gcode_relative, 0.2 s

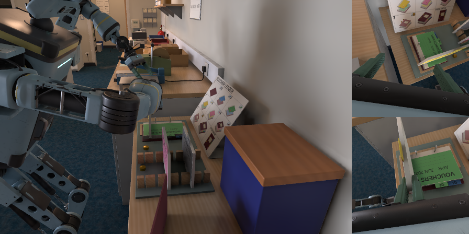R 464 101 163, 1 70 -71, 100 -1 0, 10. L 457 373 265, 56 -32 -76, -50 -86 0, 110. Base. Camera 445 -911 591, 13 90 -41, 99 -14 1

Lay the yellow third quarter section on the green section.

T1 G91 G1 X-0.9 Y0.6 Z15.5 A1.6 B1.3 C-0.4 S0.0
